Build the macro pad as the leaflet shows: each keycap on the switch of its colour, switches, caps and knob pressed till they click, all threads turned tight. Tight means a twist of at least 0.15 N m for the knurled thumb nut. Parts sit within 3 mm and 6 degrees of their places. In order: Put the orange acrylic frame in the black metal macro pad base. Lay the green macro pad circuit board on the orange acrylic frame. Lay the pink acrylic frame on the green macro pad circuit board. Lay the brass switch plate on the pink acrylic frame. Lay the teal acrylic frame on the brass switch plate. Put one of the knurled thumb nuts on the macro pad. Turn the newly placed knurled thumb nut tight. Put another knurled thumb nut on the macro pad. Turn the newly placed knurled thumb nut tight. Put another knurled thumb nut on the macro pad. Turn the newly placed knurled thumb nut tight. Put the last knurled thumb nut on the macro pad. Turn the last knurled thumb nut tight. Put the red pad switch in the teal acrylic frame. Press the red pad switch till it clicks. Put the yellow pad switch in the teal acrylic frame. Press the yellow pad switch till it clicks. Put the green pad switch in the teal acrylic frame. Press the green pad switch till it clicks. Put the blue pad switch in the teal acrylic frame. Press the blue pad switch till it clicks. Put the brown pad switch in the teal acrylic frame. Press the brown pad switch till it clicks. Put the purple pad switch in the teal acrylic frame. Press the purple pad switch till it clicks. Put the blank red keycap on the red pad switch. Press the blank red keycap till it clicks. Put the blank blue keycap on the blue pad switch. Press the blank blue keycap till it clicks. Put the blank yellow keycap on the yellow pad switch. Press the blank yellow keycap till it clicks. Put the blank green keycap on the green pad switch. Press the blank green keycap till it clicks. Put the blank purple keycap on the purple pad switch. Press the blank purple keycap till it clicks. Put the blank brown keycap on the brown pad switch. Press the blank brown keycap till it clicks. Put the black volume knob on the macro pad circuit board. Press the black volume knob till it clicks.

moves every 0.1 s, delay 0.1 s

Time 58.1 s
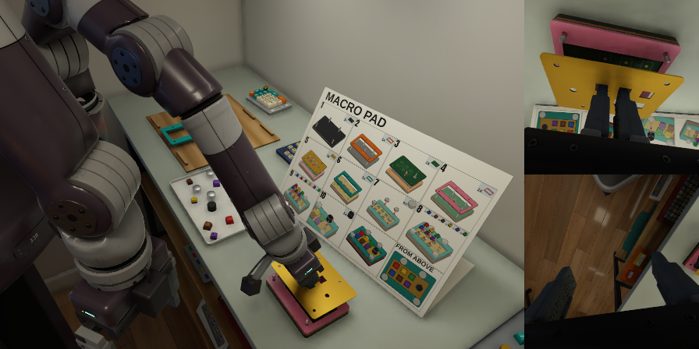C539 R466611313500600500541500591094e433493317 L524655366534591521448499586012e464551379

hold
hold
hold
L495500497501501496500
L491501495502501494500
L492501496501501495500
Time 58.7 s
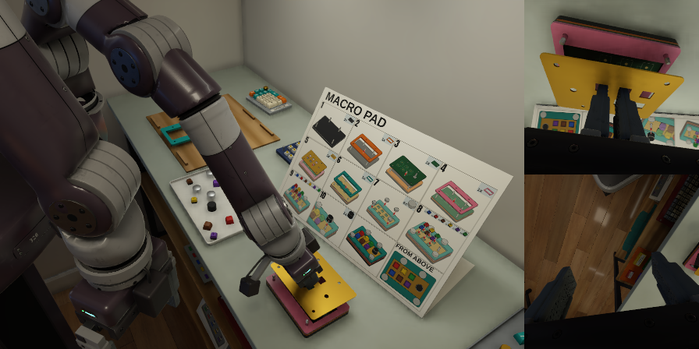C539 R466611313500600500541500591094e433493317 L522655365538590522449500586012e461552378

L496502499
L499503501500500500500
L500503501
L499503501
L499502500
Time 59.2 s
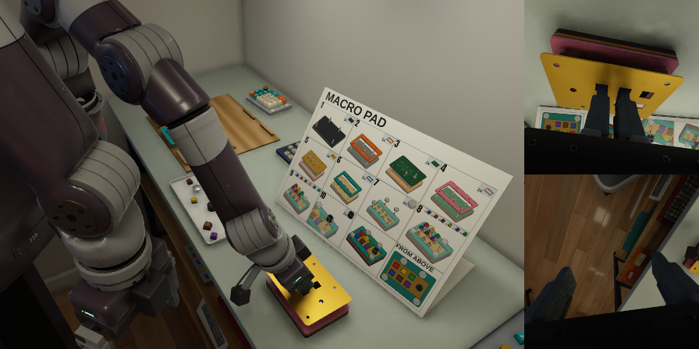C539 R466611313500600500541500591094e433493317 L521657364540589523449501586012e461554378

L499502500
L499503501
L499503501
L499502501
hold
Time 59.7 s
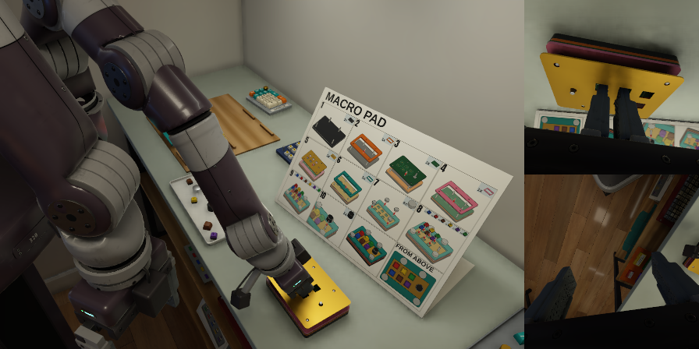C539 R466611313500600500541500591094e433493317 L521660364540589523449501586012e461555377

hold
L499499500
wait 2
L500500500
L501501500
L501502500
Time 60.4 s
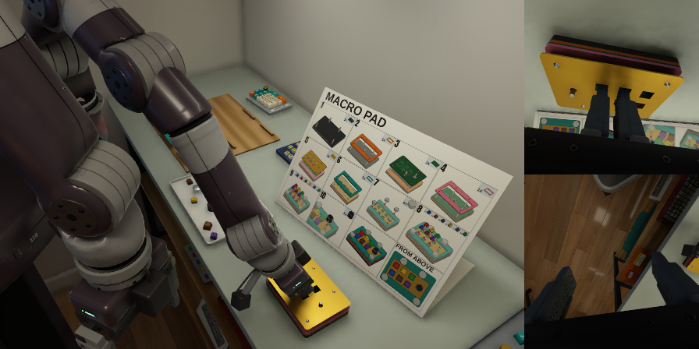C539 R466611313500600500541500591094e433493317 L521660364540589523449501586012e462556377

L500502500
L499501501
L498501501
L497502501
hold
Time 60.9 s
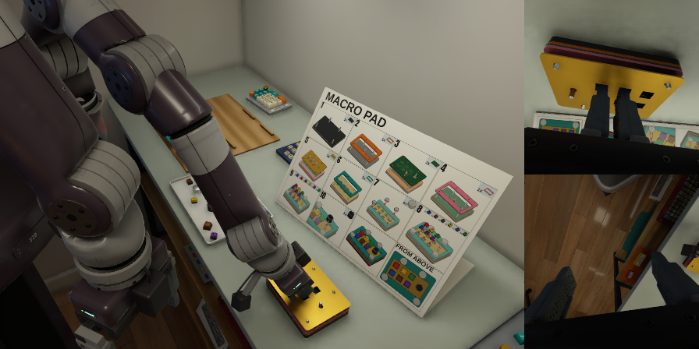C539 R466611313500600500541500591094e433493317 L521661364540589523449501586012e461557377

hold
L499502501
hold
hold
hold
